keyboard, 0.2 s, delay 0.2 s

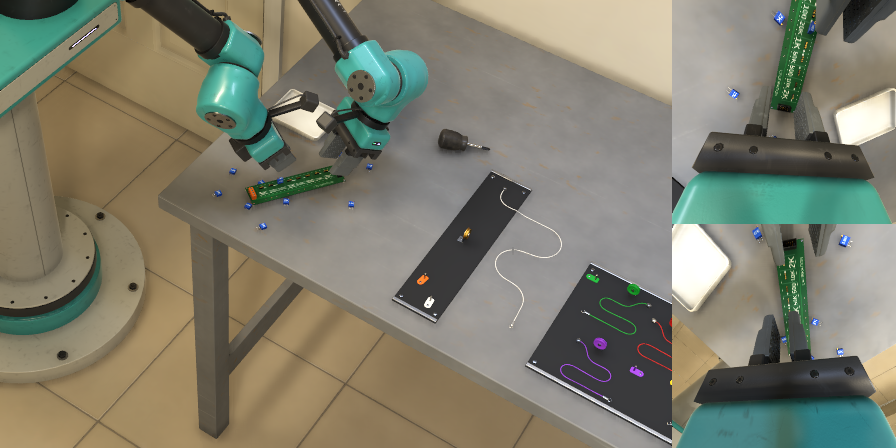R 1 1346 1311, 46 86 22, 41 1 -91, 15. L 96 1364 1326, -46 88 -16, -44 -7 89, 31. Camera 1416, 5 75 65, 100 -7 0

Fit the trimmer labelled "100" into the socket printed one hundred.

R> a9 r4 w3 k6 q2 j3 L> d4 s15 i3 q8 l3 x10
